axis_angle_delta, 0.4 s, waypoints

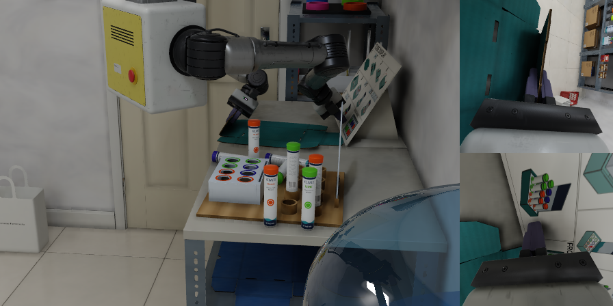R 674 -31 908, 66 -14 -74, 64 -41 65, 0. L 367 190 892, -74 -13 -66, -58 63 52, 3. Base. Camera -741 -1607 1528, 49 80 -34, 85 -52 0

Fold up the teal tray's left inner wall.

right position: 0.5 -0.6 -0.3; rotation: -0.76 -0.52 -0.39 0.6; gripper: 0.5
left position: -0.8 0.2 -0.2; rotation: 0.66 0.50 0.56 2.1; gripper: 0.0
base: 0.0 0.0 0.0
